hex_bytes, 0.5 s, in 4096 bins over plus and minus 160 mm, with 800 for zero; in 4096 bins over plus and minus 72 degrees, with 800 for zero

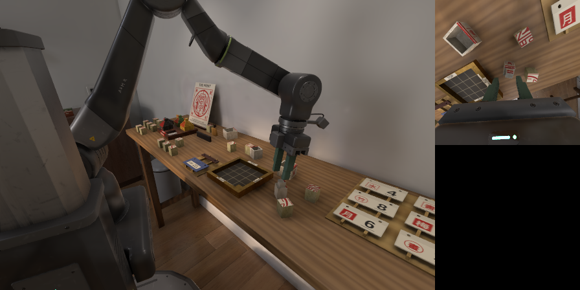R 162 310 492, -15 99 -5, 27 -1 -96, 37. Base. Camera 396, -2 41 91, 100 6 0

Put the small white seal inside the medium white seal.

8148288078238D7985A91800800800
